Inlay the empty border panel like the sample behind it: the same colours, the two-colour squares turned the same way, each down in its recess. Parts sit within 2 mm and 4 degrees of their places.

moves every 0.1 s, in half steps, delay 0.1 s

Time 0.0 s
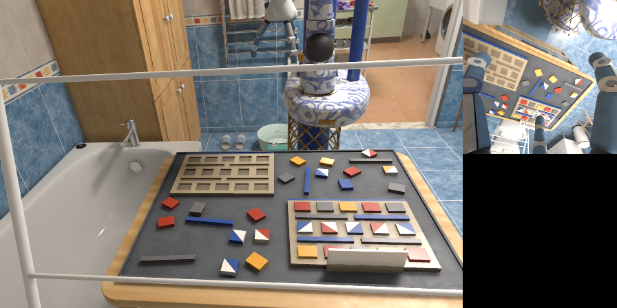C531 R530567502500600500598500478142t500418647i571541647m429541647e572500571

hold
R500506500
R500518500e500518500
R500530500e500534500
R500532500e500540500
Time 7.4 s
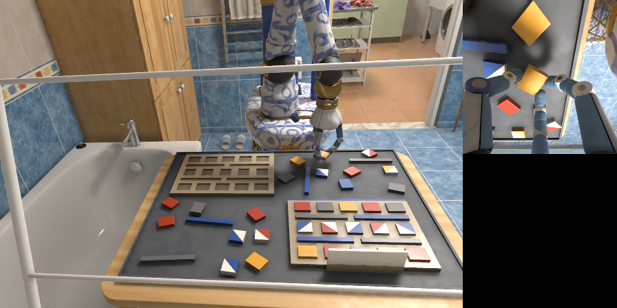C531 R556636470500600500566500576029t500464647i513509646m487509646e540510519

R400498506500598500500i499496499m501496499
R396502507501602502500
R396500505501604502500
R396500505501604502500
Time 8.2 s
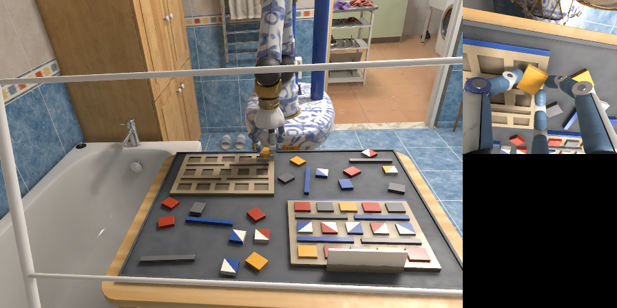C531 R515635473501600499583499445029t500464647i513509646m487508646e531509522

R396502507501602502500e488510466
R400502506501598502500
R414502503501584502500
R431504503501568502500
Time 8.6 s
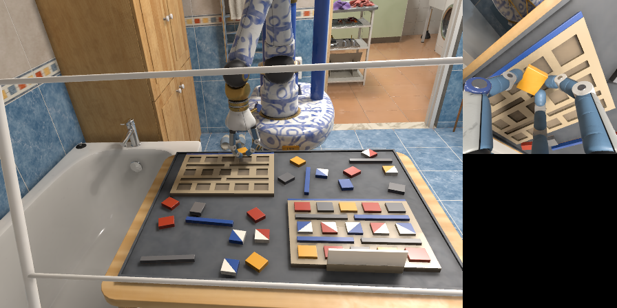C531 R493635474501600500525500403029t500464647i513509646m487508646e528511515

R455510503501544502500
R475514502501524502500
R490510501
R498504501
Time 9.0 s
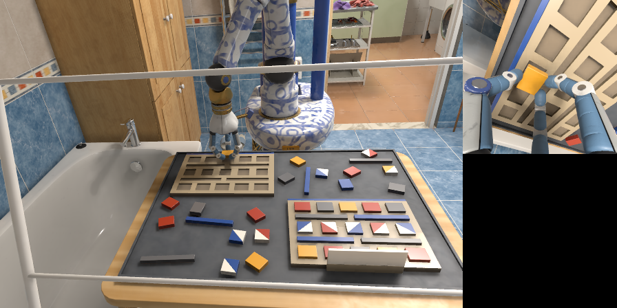C531 R483637475500600501489501401029t500464647i513509646m487508646e525513509

R500500500498500501500
hold
R500500500500500500500
hold
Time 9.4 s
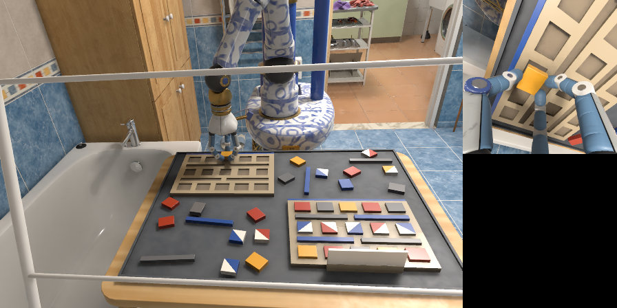C531 R482637475500600500488500401029t500464647i513509646m487508646e525513509

R504504499503500501500
R504510501504500501500
R504512501
R502510499
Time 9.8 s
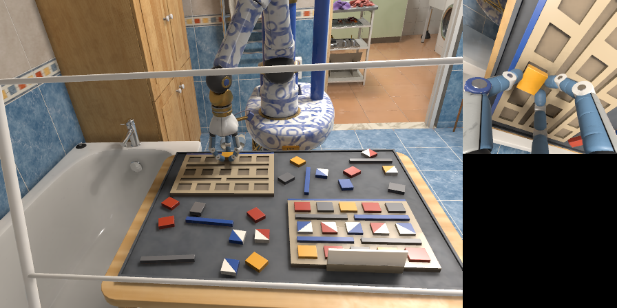C531 R483638475499600502488501401029t500464647i513509646m487508646e525514507

hold
hold
hold
Rt500495501i501501500m499501500
hold
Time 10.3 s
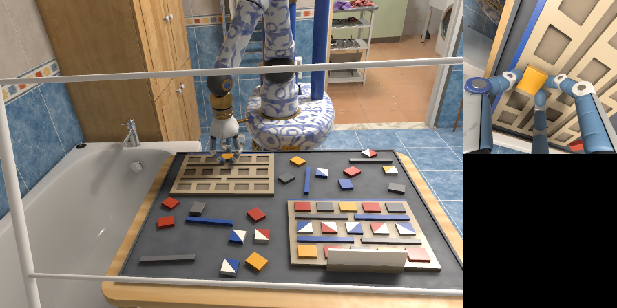C531 R483640475500600502488502401029t500464647i513509646m487508646e525514506

Rt500495501
Rt500495501i501501500m499501500
Rt500496500i502500500m498500500
hold
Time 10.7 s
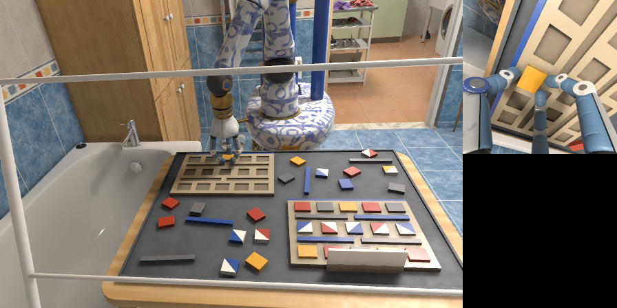C531 R483640475500600502488502401035t500458648i514509646m486509646e525514506

Rt500498500i502500500m498500500
Rt500497500
Ri501501500
Rt500498499i502501500m499501500
Rt500498499m499501500
Rt500498499i502501500
R500498500t500497500i502501501m499501500
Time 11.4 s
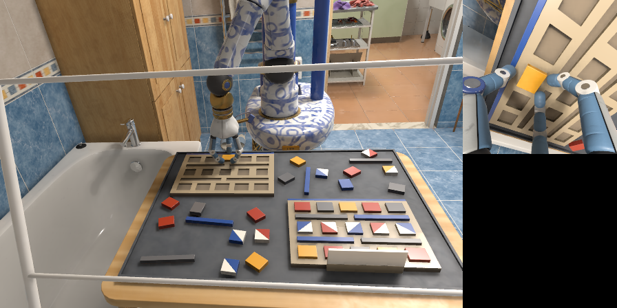C531 R483640475500600502488502401043t500452647i518510646m483510646e525514506

R500488500t500496500m498501500
R504476499t500496500i502501501
R521476493500502500500i502501500m498501500
R541486483500504500500m498501500
